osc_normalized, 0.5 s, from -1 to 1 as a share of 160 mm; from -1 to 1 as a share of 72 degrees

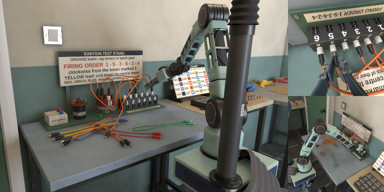R 663 -148 132, 83 16 -53, -19 98 0, 13. Base. Camera -398 655 387, 79 -57 -23, -58 -81 2

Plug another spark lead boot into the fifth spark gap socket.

[0.002, 0.014, -0.024, -0.003, 0.010, 0.001, 1.00, 0.000, 0.000, 0.000]
